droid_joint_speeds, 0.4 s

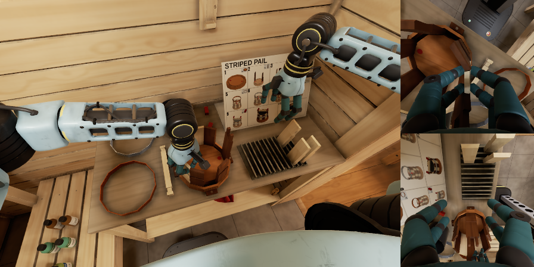R joints 97 78 -91 112 -87 94 34, 425 -351 1071, 0 0 -100, -100 0 0, 70, tips 18 -43 131, 19 43 131, -19 43 131, -19 -43 131. L joints 89 10 -102 102 87 -79 32, 362 -37 962, -1 2 -100, -49 87 2, 5, tips 19 11 130, 19 -10 130, -19 -10 130, -19 10 130. Torso joints 771. Base. Head -15 54. Camera 124 -21 1461, 56 -15 -81, -26 -96 0

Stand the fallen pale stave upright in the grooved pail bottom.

[0.00, 0.00, 0.00, 0.00, 0.00, 0.00, 0.00, 0.59, 0.000, 0.034, 0.000, 0.000, -0.032, 0.000, 0.000, -0.032, 0.000, 0.000, 0.033, 0.000, -0.01, 0.00, -0.01, -0.01, -0.01, 0.01, 0.00, 1.00, 0.000, 0.028, 0.013, 0.000, -0.046, 0.026, 0.000, -0.047, 0.027, 0.000, 0.044, 0.024, 0.000, 0.000, 0.000, 0.000, 0.00, 0.00]
